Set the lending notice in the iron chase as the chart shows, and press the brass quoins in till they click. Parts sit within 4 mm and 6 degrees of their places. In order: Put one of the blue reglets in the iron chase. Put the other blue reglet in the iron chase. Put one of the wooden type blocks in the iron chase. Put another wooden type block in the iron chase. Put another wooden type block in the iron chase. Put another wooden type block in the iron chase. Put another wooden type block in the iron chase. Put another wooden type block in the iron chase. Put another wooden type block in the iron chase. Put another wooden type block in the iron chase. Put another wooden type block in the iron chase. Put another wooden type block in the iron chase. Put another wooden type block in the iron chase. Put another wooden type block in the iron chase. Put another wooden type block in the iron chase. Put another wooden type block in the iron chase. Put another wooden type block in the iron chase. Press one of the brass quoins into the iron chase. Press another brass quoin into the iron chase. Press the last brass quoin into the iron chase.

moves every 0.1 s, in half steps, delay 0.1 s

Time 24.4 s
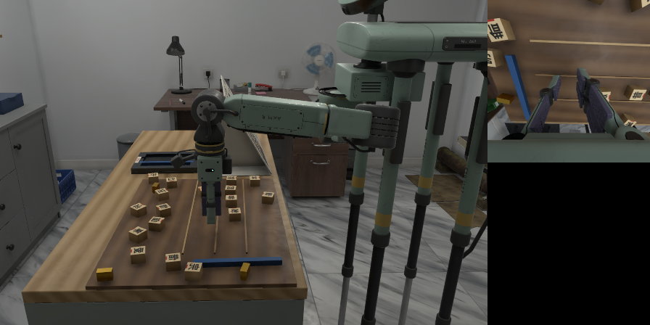C521 R481615456499600500494500600028e571566466

R539504400
R538508407
R529514432
R518518457
R505516483
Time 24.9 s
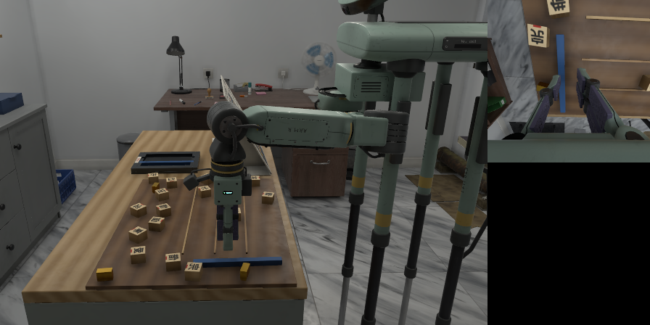C521 R490618434499600500494499600028e574569466

R501508496
R500502500
hold
hold
hold
R500512500
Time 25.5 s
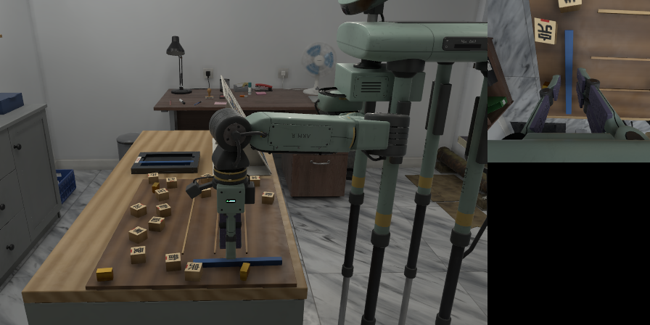C521 R490619432499600500494500600028e574570466

R498524500
R498530500
R500526500500500500480
R500516500
R500508500
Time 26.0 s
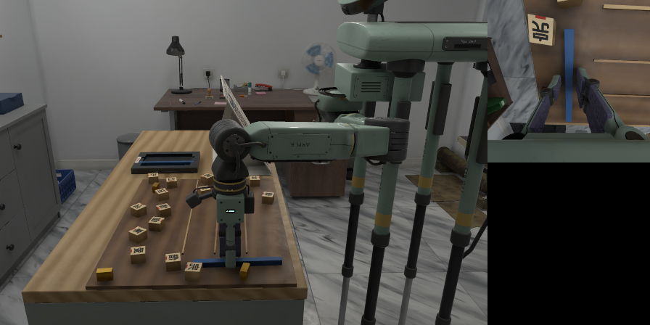C521 R490625432500600500494500600022e574572465

hold
hold
R500484500
R499468504
R489450528
